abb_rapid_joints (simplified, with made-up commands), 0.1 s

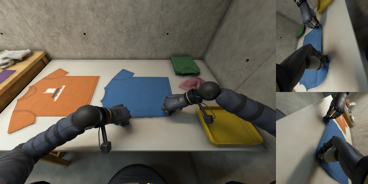R joints 46 62 -57 123 85 -59 -43, 421 -163 25, 20 0 -98, 0 100 0, 0, tips 15 37 125, 22 52 126, 5 52 126, -12 47 122, -28 49 109. L joints 28 37 -47 143 35 -88 6, 362 75 35, 21 11 -97, -47 88 0, 0, tips 15 -39 125, 21 -54 126, 3 -50 126, -12 -47 122, -28 -49 109. Torso joints 590. Base. Head 0 49. Camera 128 0 519, 66 0 -75, 0 -100 0
T_ROB_R: MoveAbsJ [46.2,61.6,-56.5,122.8,85.1,-59.3,-42.9], v10, fine, tool0;
T_ROB_R: g_MoveTo 0.0;
T_ROB_R: Set_thumb [14.9,37.4,124.5];
T_ROB_R: Set_index [22.2,51.9,125.9];
T_ROB_R: Set_middle [4.9,52.2,126.0];
T_ROB_R: Set_ring [-12.5,47.2,122.1];
T_ROB_R: Set_little [-27.9,49.1,109.4];
T_ROB_L: MoveAbsJ [27.6,36.9,-46.8,143.2,35.4,-87.6,5.5], v10, fine, tool0;
T_ROB_L: g_MoveTo 0.0;
T_ROB_L: Set_thumb [14.9,-39.4,124.9];
T_ROB_L: Set_index [21.2,-53.5,126.4];
T_ROB_L: Set_middle [3.2,-50.0,125.7];
T_ROB_L: Set_ring [-12.5,-47.2,122.0];
T_ROB_L: Set_little [-27.9,-49.1,109.4];
Set_torso [590.4];
Set_base [0.0,0.0,0.0];
Set_head [0.0,48.7];

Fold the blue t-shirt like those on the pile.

T_ROB_R: MoveAbsJ [44.2,61.2,-57.7,121.7,83.4,-57.3,-44.2], v80, fine, tool0;
T_ROB_R: Set_thumb [20.3,75.9,103.9];
T_ROB_R: Set_index [18.4,29.9,114.8];
T_ROB_R: Set_middle [4.7,40.7,120.0];
T_ROB_R: Set_ring [-12.5,47.0,122.1];
T_ROB_R: Set_little [-27.7,49.4,109.4];
T_ROB_L: MoveAbsJ [24.8,37.9,-48.2,141.8,32.5,-84.0,4.4], v150, fine, tool0;
T_ROB_L: g_MoveTo 0.5;
T_ROB_L: Set_thumb [20.2,-78.4,102.9];
T_ROB_L: Set_index [19.0,-30.1,115.0];
T_ROB_L: Set_middle [5.1,-37.6,118.9];
T_ROB_L: Set_ring [-12.5,-47.9,122.0];
T_ROB_L: Set_little [-27.8,-49.4,109.4];
Set_torso [609.0];
Set_base [0.1,0.0,0.0];
